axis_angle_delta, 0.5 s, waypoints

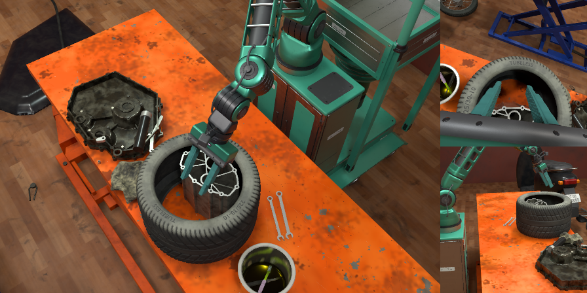R 940 235 308, 46 1 -89, 18 -98 8, 60. Camera 1283 807 1395, -35 -47 -81, -80 60 1

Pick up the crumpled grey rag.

position: 2.5 -15.0 -0.1; rotation: -0.02 0.30 0.95 14.1; gripper: 7.0
